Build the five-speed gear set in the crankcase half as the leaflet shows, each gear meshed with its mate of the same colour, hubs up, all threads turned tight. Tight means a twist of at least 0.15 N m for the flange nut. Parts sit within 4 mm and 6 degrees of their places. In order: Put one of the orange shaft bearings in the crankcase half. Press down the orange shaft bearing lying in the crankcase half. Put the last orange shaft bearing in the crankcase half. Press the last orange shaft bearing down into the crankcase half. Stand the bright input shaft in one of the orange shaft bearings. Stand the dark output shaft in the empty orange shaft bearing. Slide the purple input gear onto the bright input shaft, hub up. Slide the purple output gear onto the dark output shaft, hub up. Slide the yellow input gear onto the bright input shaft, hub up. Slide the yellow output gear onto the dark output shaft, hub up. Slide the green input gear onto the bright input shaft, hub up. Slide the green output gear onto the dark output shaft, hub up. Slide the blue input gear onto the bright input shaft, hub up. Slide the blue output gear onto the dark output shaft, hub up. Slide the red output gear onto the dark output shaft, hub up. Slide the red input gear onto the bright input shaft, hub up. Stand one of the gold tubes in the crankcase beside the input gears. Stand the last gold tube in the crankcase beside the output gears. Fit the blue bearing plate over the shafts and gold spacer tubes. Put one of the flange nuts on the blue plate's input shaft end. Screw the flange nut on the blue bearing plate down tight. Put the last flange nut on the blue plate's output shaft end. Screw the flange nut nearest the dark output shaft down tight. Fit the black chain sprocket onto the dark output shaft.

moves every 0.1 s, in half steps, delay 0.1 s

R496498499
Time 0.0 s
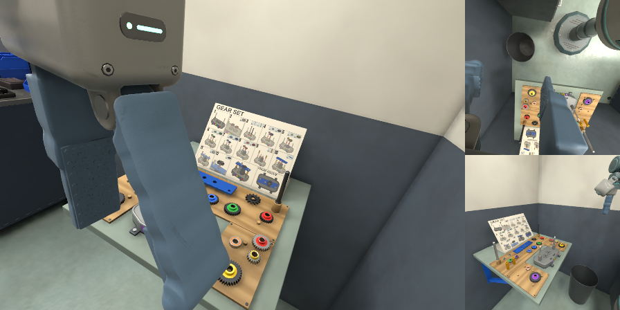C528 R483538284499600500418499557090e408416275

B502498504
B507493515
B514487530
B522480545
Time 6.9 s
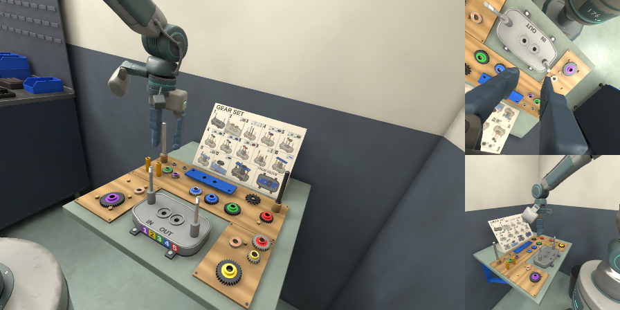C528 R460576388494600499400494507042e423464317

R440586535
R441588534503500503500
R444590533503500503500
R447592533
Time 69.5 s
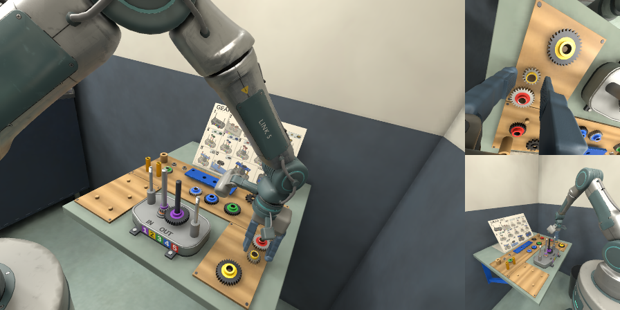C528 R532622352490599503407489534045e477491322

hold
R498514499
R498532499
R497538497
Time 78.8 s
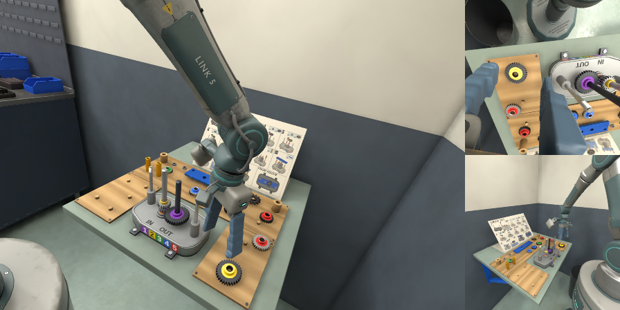C528 R507605345488599503438490578073e452472314

R546584503504524490500
R524570503502514494500
R509540502
R501514498
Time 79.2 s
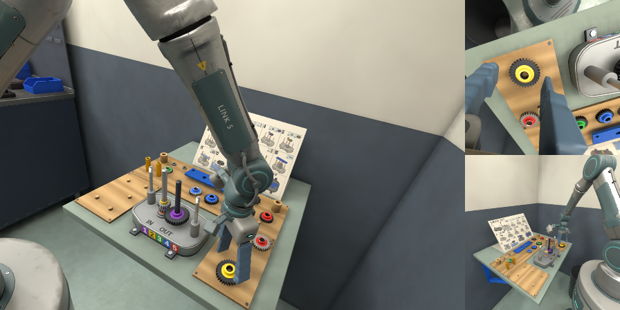C528 R516622345494600507451491587073e466481318

hold
hold
hold
R497516500
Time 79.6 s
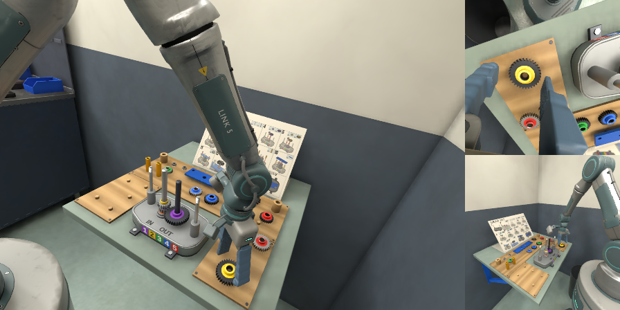C528 R516622345495600507450491586073e467482318

R497532500
R498538499
R500528497
R500514497
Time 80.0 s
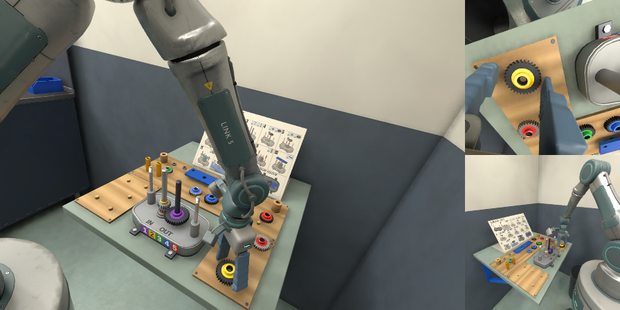C528 R516629345494600507450491586073e470484320

R498502496
hold
R500498497
R500498497501500498476
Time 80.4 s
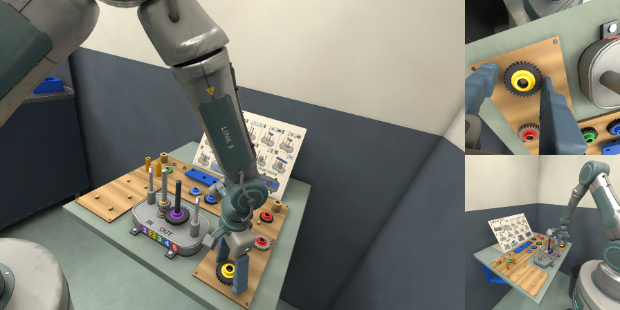C528 R516630345495600507450491586073e471486320

hold
hold
hold
hold
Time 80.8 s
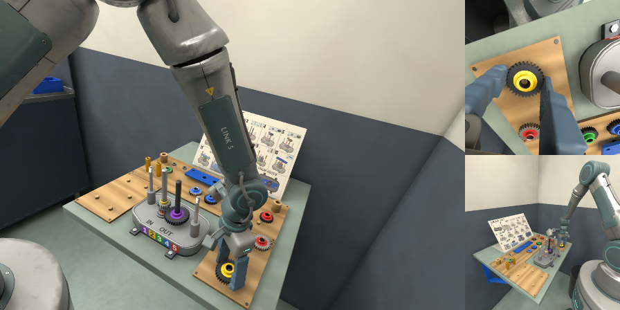C528 R517630345495600507450491586060e471485320

R497498500500500500500
hold
hold
R497466500
R497432500
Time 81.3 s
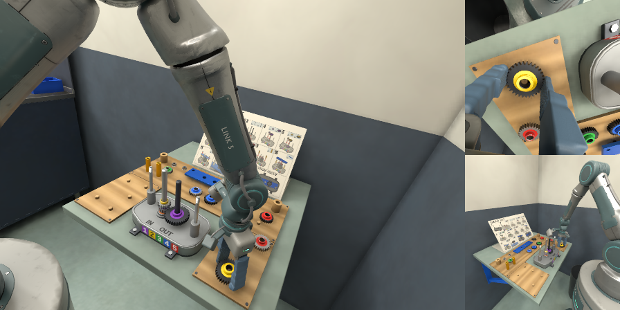C528 R517630345495600507450491586060e471485320

R494398500
R490388502500502500500
R486384509500504500500
R479388518500506500500
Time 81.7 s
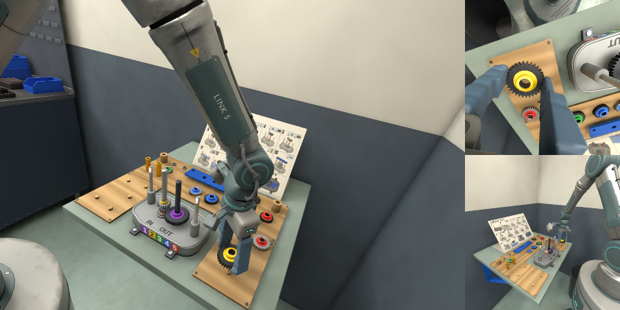C528 R516613345496600508451491587060e461477316

R466394529500510500500
R454404537500514500500
R442418548500518500500
R431432557500520500500
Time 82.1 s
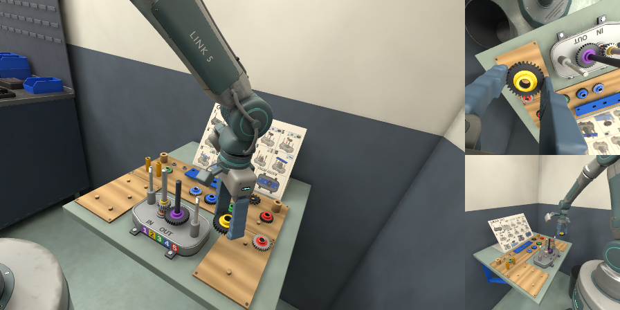C528 R510592351496600508457492590060e445469312

R423448563502524501500
R419464568502526501500
R417480571502526501500
R417492571502524501500
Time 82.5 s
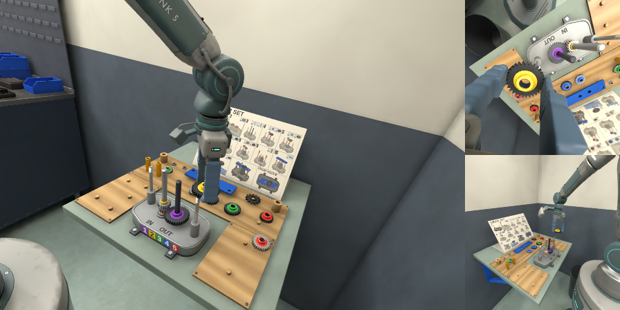C528 R495582364498600508473492596060e433465311

R426500560502522501500
R442504545502518501500
R468502525
hold
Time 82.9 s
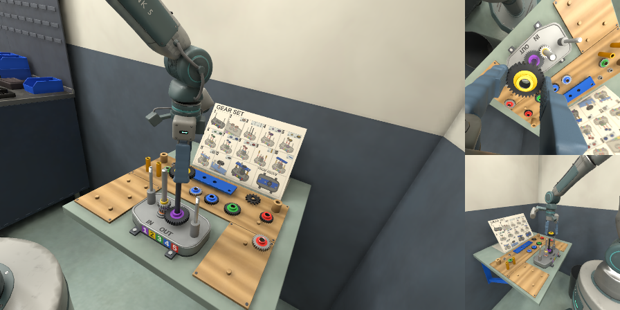C528 R481581376499600508488492599060e428464313

R497498500500500500500
hold
hold
hold
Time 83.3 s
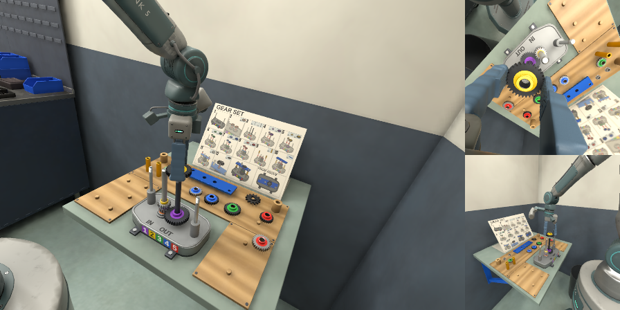C528 R480582378499600508489492599060e428464313

R500514497
R500532497
R500536497
R497526497
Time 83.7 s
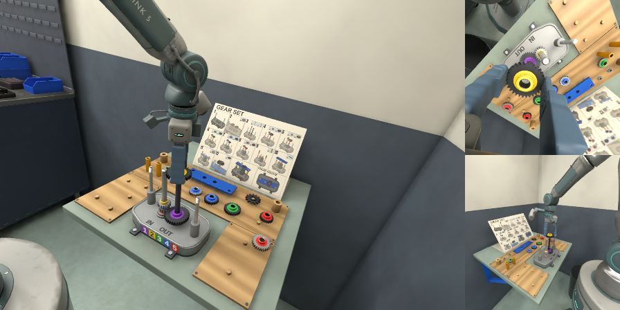C528 R480585378499600508489492599060e429465315

R497526497
R497538497
R498562499
R498580499
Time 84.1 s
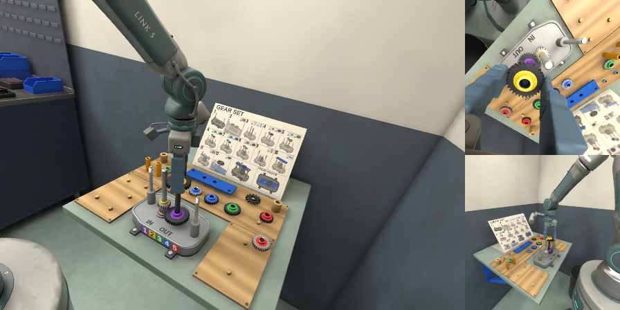C528 R480592377499600508489492599060e432466318

R498582499
R498568499
R498546496
R498528496
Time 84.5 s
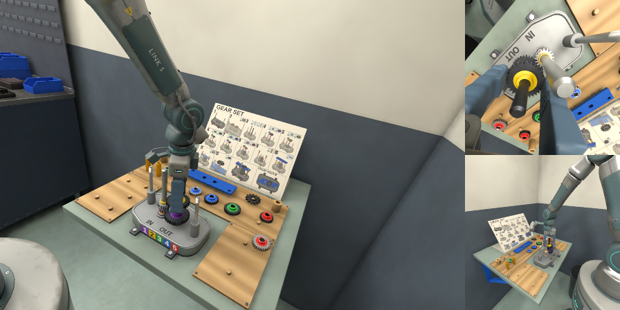C528 R480609378499600508489492599060e440471327

R497518497
R498516499
R498508499
hold
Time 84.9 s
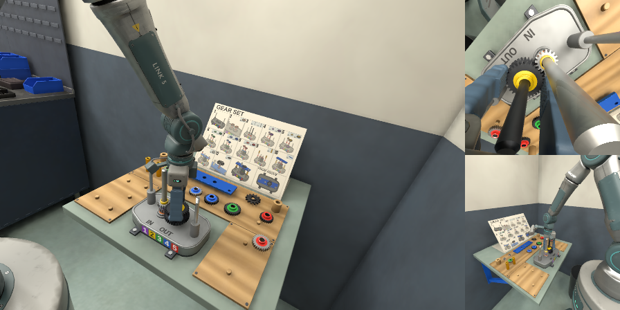C528 R480615377499600508489492599060e443473330

hold
hold
R498498499500500500510
hold
hold
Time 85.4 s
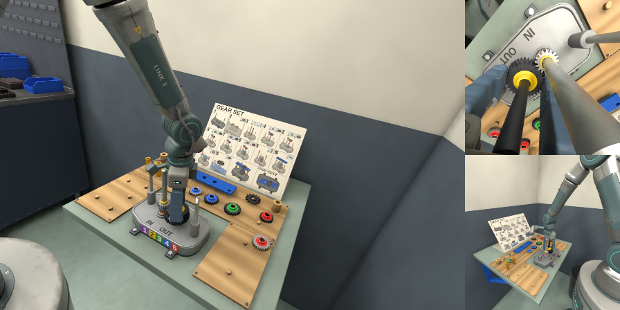C528 R480615377499600508489491599060e443473330

hold
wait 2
R497496500
R497490503
R497464503
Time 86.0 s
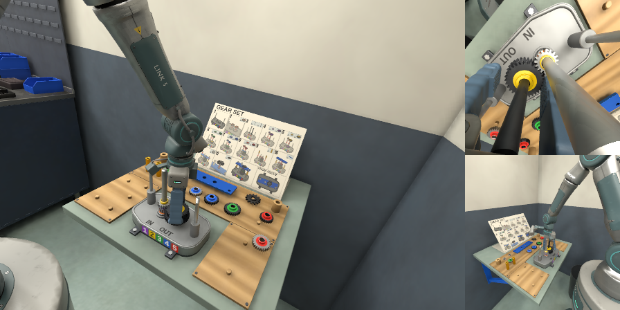C528 R480615378499600508489492599070e443473330

R496436502
R496410502
R495398506500498500500
R494392513500496500500
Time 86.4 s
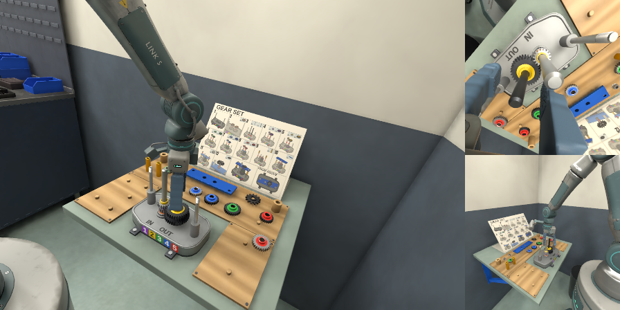C528 R480602379499600509489491599070e437469325

R489394522500492500481
R480404538500488500500
R471416554499484502500
R464444575499478502500
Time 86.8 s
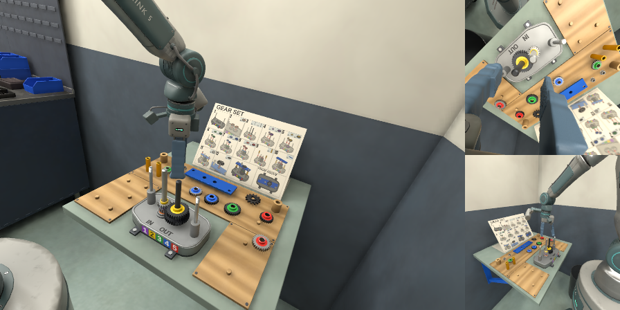C528 R477581385499600508483492598060e429465317

R457470588500474503500
R455502594502472501500
R456522592502472501500
R457542588502474501500
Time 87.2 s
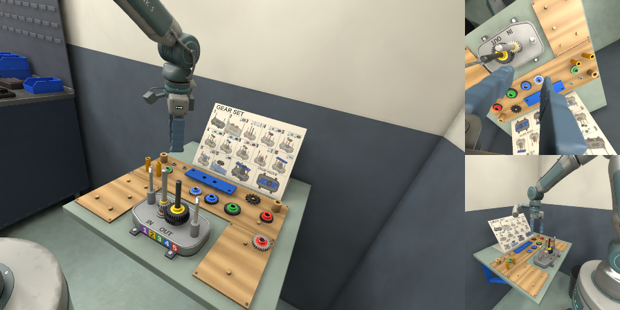C528 R469577402497600507465492594051e428467324

R457552585502474501500
R458558581503476500500
R461562578503476500500
R465568573502478501500
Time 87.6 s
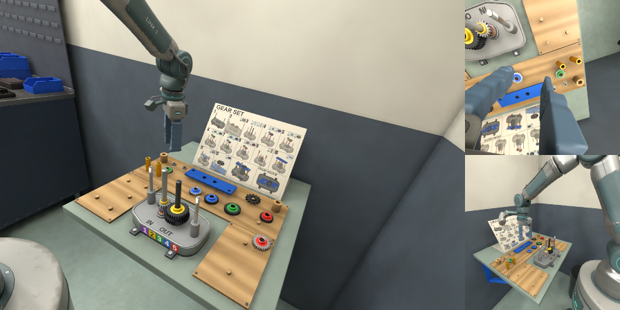C528 R461588420495600506449492586051e431474339

R468574570502480501500
R468578567502480501500
R469580563503480500500
R470582559501482498500
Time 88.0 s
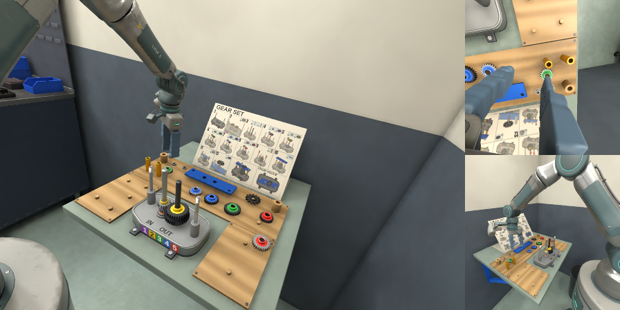C528 R455603434494600505437492577051e432484354

R474584551501486498500
R480576538502490501500
R489560522502492501500
R495532509
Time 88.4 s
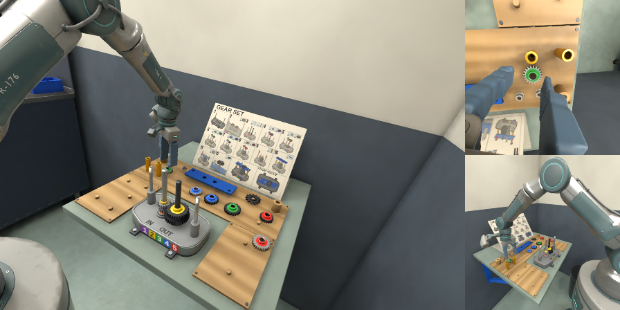C528 R450620444493600504430492571051e432496367

hold
R498498499
hold
hold
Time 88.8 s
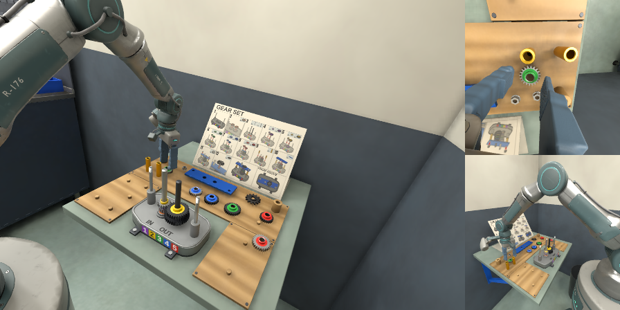C528 R450622445493600505429492570051e433499370

R501516498
R501532498
R500538497
R498528499
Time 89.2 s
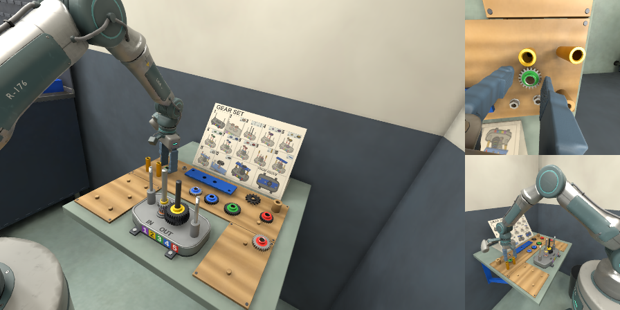C528 R450627445493600505429492570051e433501371

R498514496
R501504496
hold
hold
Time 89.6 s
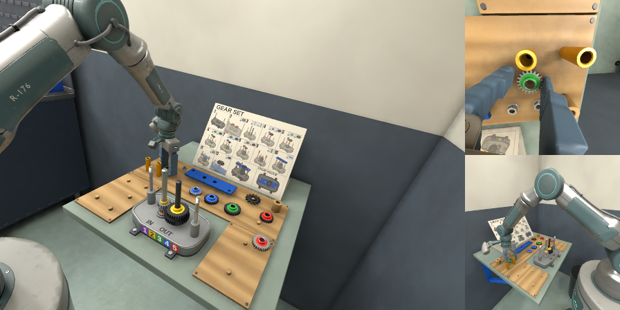C528 R450630445494600505429492570050e434503372

R500498497500500500477
hold
hold
hold
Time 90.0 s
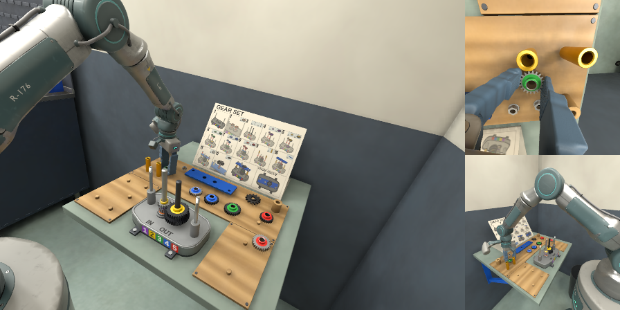C528 R451630445494600505429492570038e434503372

hold
hold
R498466499
R501432496500502500500
R509404484501508498500
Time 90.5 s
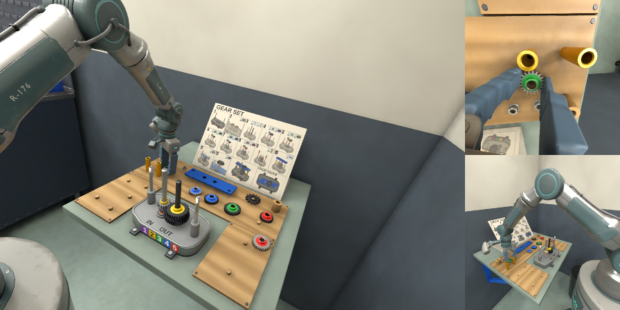C528 R451629445493600505429492570038e434502372

R518400465500516500500
R528402450500524500500
R534408440500530500500
R537418431500534500500
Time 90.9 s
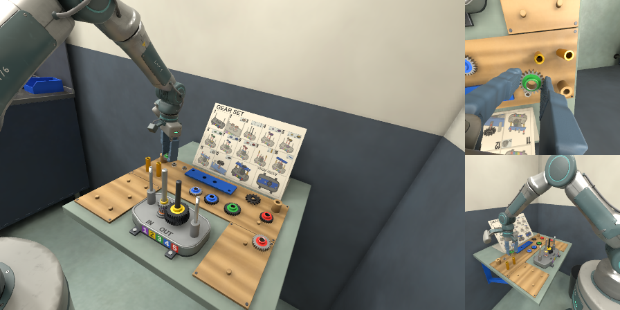C528 R454609439494600506437491577038e433490361

R536426425499536502500
R535436421497538500500
R533442420497538500500
R529448419498538499500
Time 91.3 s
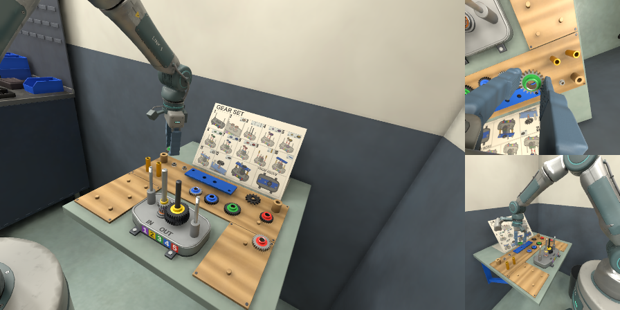C528 R462595425495600508458491590038e433478346

R524454418498538499500
R522460418498538499500
R520464417497538500500
R516470415497538500500
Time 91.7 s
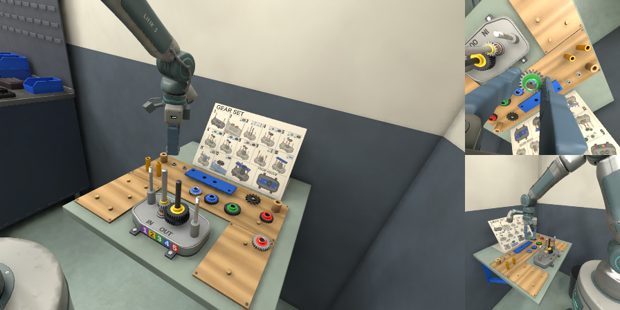C528 R467585408498600509484491598038e430470332

R514476414498538499500
R511484414498538499500
R507490416500538500500
R505498427500532500500
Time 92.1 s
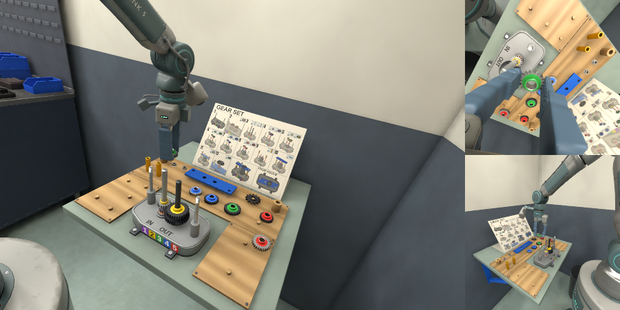C528 R471581391500600508511492599038e426465318

R502504443498524499500
R499504467497514500500
hold
hold
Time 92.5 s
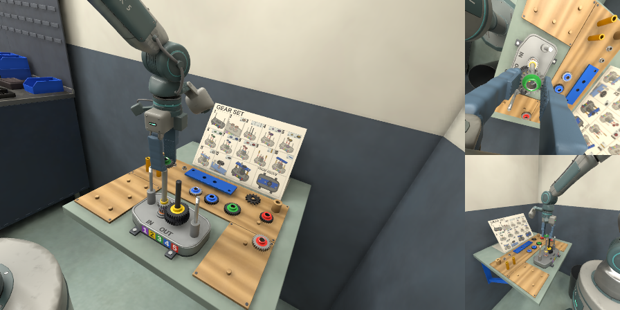C528 R471581380502600508529492595038e424463312

hold
hold
R497508497
R497520497
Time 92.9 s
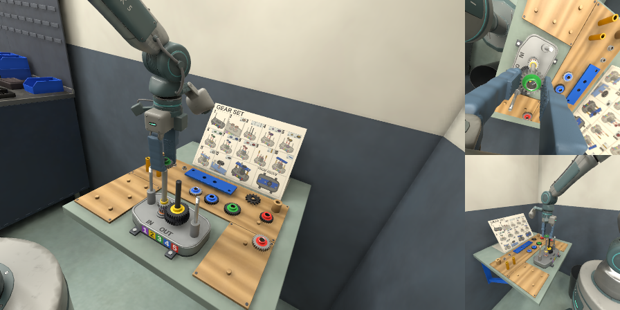C528 R471582380501600508529492595038e424463312

R497530497
R498534499
R498556499
R498580499
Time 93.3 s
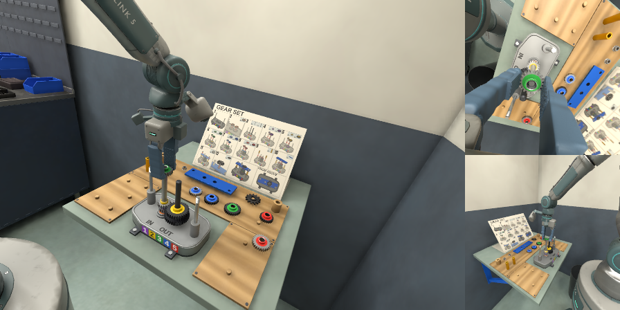C528 R471588380501600508529492595038e426464315

R497592497
R497586497
R497564497
R497542497
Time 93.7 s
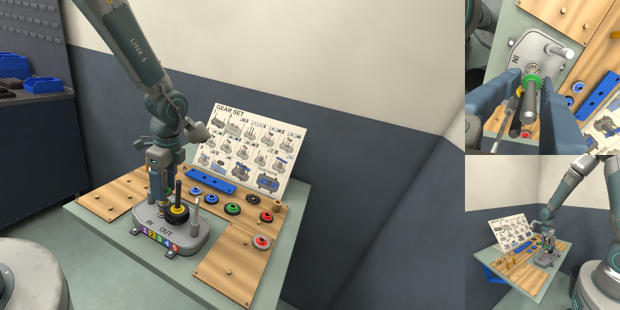C528 R471607380501600508529492595038e433468325

R497518497
hold
hold
hold
R498498499500500500510
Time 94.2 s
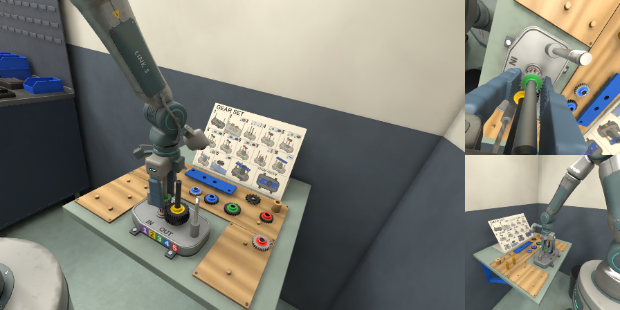C528 R471611380501600508529492595038e436470328

hold
hold
hold
hold
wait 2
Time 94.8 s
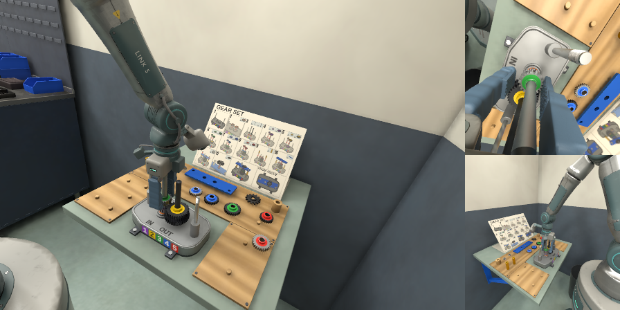C528 R471611380501600508529492595048e436470328

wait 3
R499496502
R499488504
R500462503
R500432500
